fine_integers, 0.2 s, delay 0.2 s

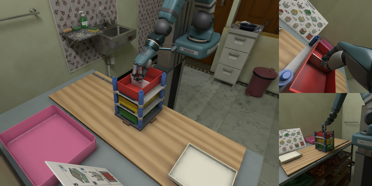R 12 -501 1069, -4 -17 -99, -10 -98 17, 0, tips 15 39 124, 25 51 126, 7 53 125. Base. Camera 391 -991 1486, -48 62 -63, 78 62 2
1229,-50067,106853,29699,-1472,-473,0,1506,3876,12415,2461,5055,12578,703,5275,12498,0,0,0

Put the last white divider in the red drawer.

1254,-50071,106784,29706,-1468,-458,1047,1480,3074,12437,2521,6061,12644,723,6074,12510,3,0,0
